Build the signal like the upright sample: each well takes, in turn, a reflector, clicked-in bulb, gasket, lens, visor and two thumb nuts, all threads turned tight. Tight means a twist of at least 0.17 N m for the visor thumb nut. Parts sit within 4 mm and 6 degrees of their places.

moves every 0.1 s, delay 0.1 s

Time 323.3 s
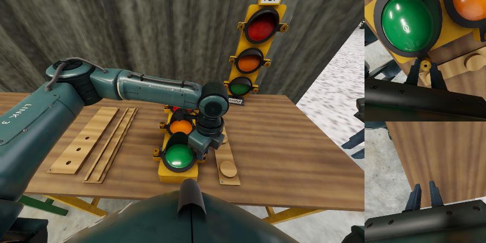C544 R615577293500600500507500600019e633544224 L517596304501600500575499567023e441536314 E503544

L497500504501555501500e500499500
L497500504501555500500e499500500
L498500505501555500500e499501500
L499500505501555500500e500501500
L499500504501556500500
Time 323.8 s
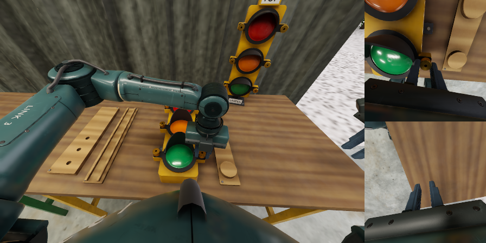C544 R615577293500600500507500600019e633544224 L516597304500600499596500471024e441537314 E503544

L499500502501545499500
L499500501500522500500
hold
L499500501
hold
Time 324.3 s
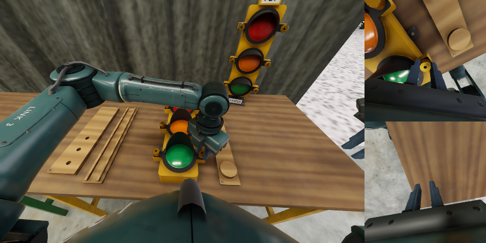C544 R615577293500600500507500600019e633544224 L516596305500600500565500424023e442538314 E503544

L499500501500503500510
L499500501500502500507
hold
hold
R500500500500500500540 L500494500
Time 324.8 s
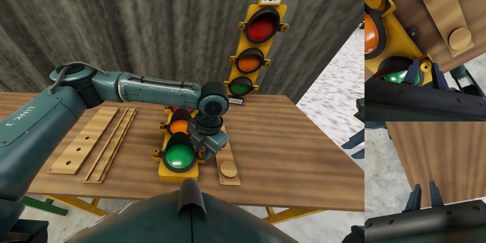C544 R615577293500600500507500600019e633544224 L516596305500600500564500423030e441538314 E503544

R500500500500500500540 L500483500
R500500500500500500540 L489476500501495500500
R500500500500500500540 L470475500501484500500
R500500500500500500540 L454478500500476500500e454485493
R499499500500500500540 L447484501500472500500e447489489
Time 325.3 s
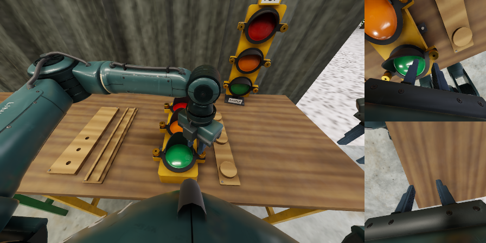C544 R615577293500600500507500600052e633544224 L508586305500600501575500433030e435534314 E503544

R500500500500500500533 L445488501500470500500e445492484
L445490500499470501500
L444491500499469501500
L445493500500470500500
L444493500500470500540
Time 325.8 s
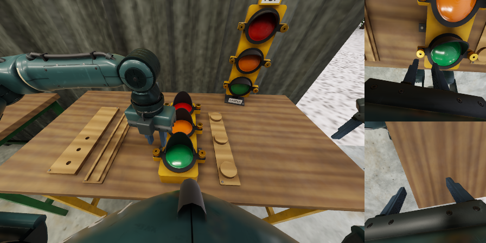C544 R615577293500600500507500600090e633544224 L478580306500600500599500483030e405530304 E503544

L443493500499469501540e451502460
L444494501499469501540e456503457
L444495501500469501540e461505454
L445496501500470501539e465506452
L444495501500470500500
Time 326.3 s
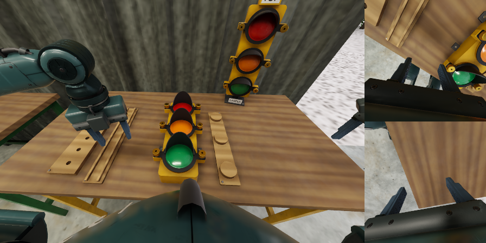C544 R615577293500600500507500600090e633544224 L447577306500600500592500540065e379532282 E503544

L444495501500470500500
L444496501500470501500
L445497502500470501500
L444498502500469501500
L445499501500470501500
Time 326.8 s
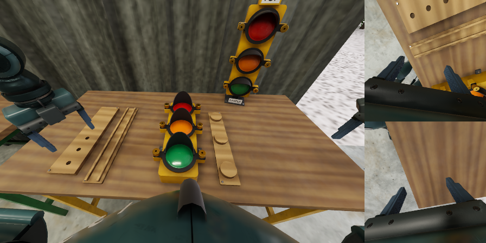C544 R615577293500600500507500600090e633544224 L417575307500600500555500583090e366538256 E503544

L445500501500470500500
L451503501500474500500
L464506501500481501500
L478505501500488501500
hold
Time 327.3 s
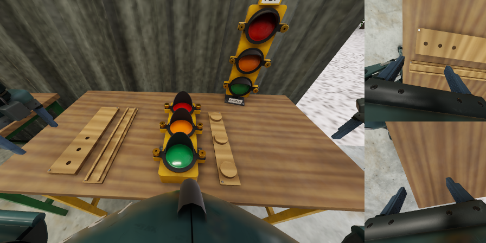C544 R615577293500600500507500600090e633544224 L392576308500600500512500599090e364542241 E503544

hold
hold
L500500500
hold
hold
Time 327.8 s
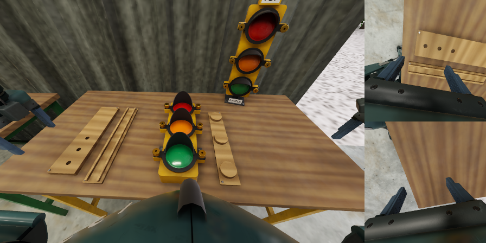C544 R615577293500600500507500600090e633544224 L391576308500600500510500600090e364543240 E503544

hold
hold
hold
hold
hold
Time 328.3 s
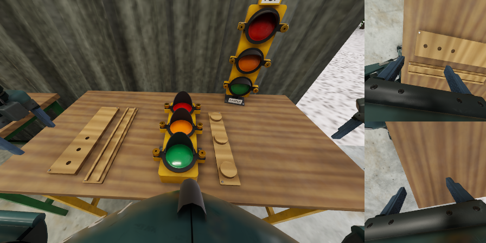C544 R615577293500600500507500600090e633544224 L391576308499600500510500599090e364543240 E503544

done
